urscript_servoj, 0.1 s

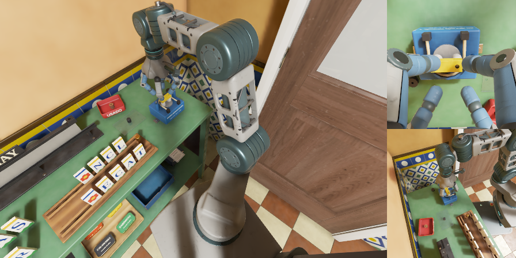R joints 54 -65 16 89 0 75 -51, 542 -56 127, 0 0 -100, 46 89 0, 47, tips 0 -33 157, 32 0 157, 0 33 157, -32 0 157. Torso joints 514. Base. Camera 2 125 636, 50 -31 -81, -52 -85 0
servoj([0.9375, -1.1375, 0.2769, 1.5565, 0.0011, 1.3107, -0.8891])
rq_move(180)
set_thumb([0.000, -0.033, 0.157])
set_index([0.032, 0.000, 0.157])
set_middle([0.000, 0.033, 0.157])
set_ring([-0.032, 0.000, 0.157])
set_torso([0.514])
set_base([0.000, 0.000, 0.0000])

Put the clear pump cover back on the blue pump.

servoj([0.8506, -1.1324, 0.2900, 1.5105, 0.0029, 1.3450, -0.8091])
rq_move(194)
set_thumb([0.000, -0.029, 0.157])
set_index([0.028, 0.000, 0.157])
set_middle([0.000, 0.028, 0.157])
set_ring([-0.027, 0.000, 0.157])
